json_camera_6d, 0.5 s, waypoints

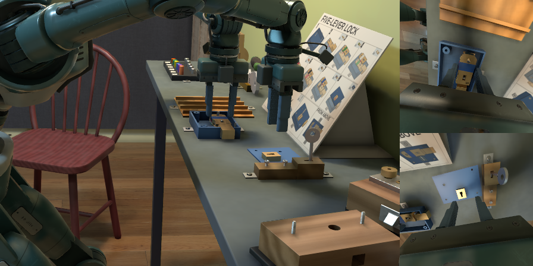R 153 -22 1312, -5 96 29, 25 29 -92, 42. L 47 -51 1550, -6 95 29, 99 1 17, 41. Base. Camera 438, 5 -96 -29
{"right": {"position": [0.153, -0.022, 1.312], "rotation": [0.967, -0.029, 0.253, 0.251, 0.290, -0.924], "gripper": 0.042}, "left": {"position": [0.047, -0.051, 1.550], "rotation": [-0.155, -0.297, 0.942, 0.986, 0.008, 0.165], "gripper": 0.041}, "base": [0.000, 0.000, 0.000]}

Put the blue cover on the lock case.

{"right": {"position": [0.148, 0.009, 1.336], "rotation": [0.967, -0.029, 0.254, 0.251, 0.286, -0.925], "gripper": 0.042}, "left": {"position": [0.047, -0.119, 1.542], "rotation": [-0.155, -0.297, 0.942, 0.986, 0.008, 0.165], "gripper": 0.041}, "base": [0.000, 0.000, 0.000]}
